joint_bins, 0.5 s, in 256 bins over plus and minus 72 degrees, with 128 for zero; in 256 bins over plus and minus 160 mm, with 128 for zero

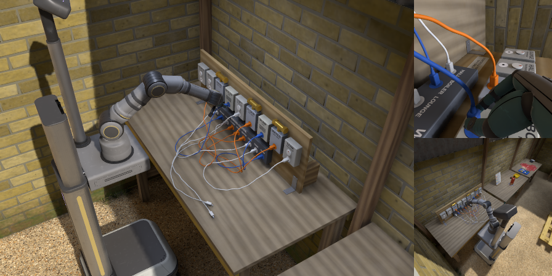R joints 19 43 16 84 -117 -38 18, 649 43 180, 70 -1 -71, 0 100 0, 4, tips 15 25 105, 14 47 105, 6 38 53. Torso joints 584. Base. Camera -239 -1375 1318, 38 68 -63, 87 -49 -1

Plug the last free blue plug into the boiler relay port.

126 133 125 119 125 125 133 0 129 141 121 131 116 120 128 128 128 128 128 128 128
